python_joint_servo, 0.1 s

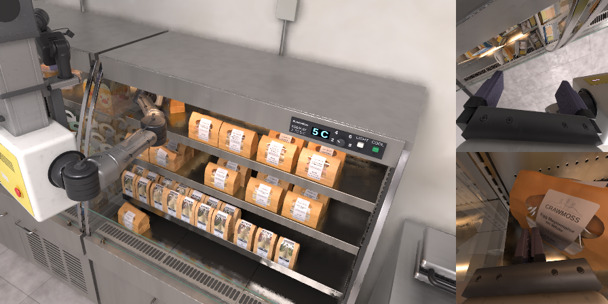R joints 89 -11 -89 55 32 -56 -110, 717 185 1280, 87 22 -45, 25 -97 0, 4. L joints 15 125 26 117 -43 99 14, 288 357 1525, 14 -1 -99, -38 -92 -4, 94. Torso joints 501. Base. Camera -369 -1125 2065, 66 52 -54, 65 -76 6
right.servo_j([1.558, -0.183, -1.554, 0.956, 0.553, -0.977, -1.922])
right.gripper.move(0.004)
left.servo_j([0.258, 2.182, 0.457, 2.035, -0.748, 1.721, 0.251])
left.gripper.move(0.094)
torso.move(0.501)
base.move(0.000, 0.000, 0.000)

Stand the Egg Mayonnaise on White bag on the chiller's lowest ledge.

right.servo_j([1.563, -0.158, -1.554, 1.023, 0.545, -1.014, -1.899])
right.gripper.move(0.007)
